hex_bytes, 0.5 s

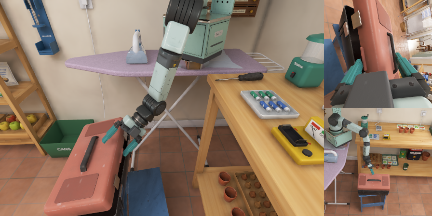R -180 502 438, -67 58 -45, -64 -77 -3, 94. Camera 1224, 0 59 81, 100 0 0

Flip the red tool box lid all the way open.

7F5B267E6BB180B9A8000
